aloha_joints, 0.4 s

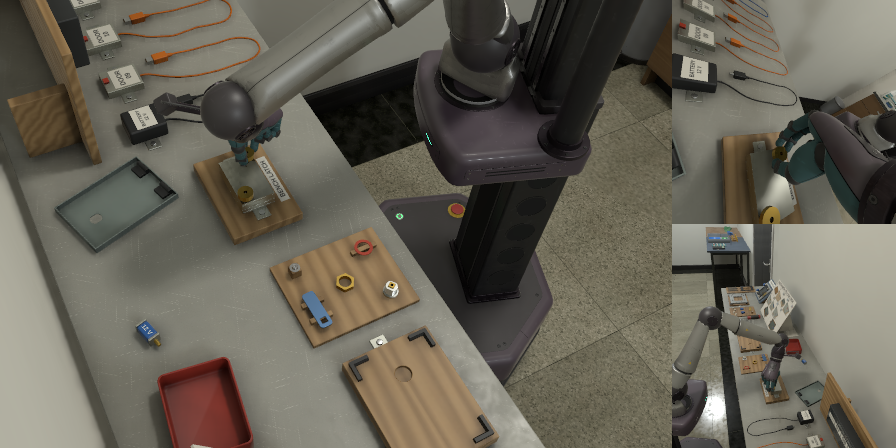R joints -45 37 -24 83 -13 89 135, 482 137 63, 0 0 -100, -34 -94 0, 17, tips 16 30 124, 23 62 125, 6 62 125, -10 40 60, -21 40 54. Torso joints 591. Base. Camera 527 983 1013, -14 -58 -80, -99 16 6
[-0.782, 0.639, -0.410, 1.449, -0.222, 1.548, 2.359, 0.18, 0.016, 0.030, 0.124, 0.023, 0.062, 0.125, 0.006, 0.062, 0.125, -0.010, 0.040, 0.060, -0.021, 0.040, 0.054, 0.591, 0.000, 0.000, 0.000]

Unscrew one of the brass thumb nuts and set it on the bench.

[-0.840, 0.367, -0.336, 1.840, -0.642, 0.980, 1.836, 0.02, 0.016, 0.044, 0.120, 0.023, 0.057, 0.124, 0.006, 0.056, 0.122, -0.010, 0.041, 0.057, -0.021, 0.040, 0.052, 0.591, 0.000, 0.000, 0.000]
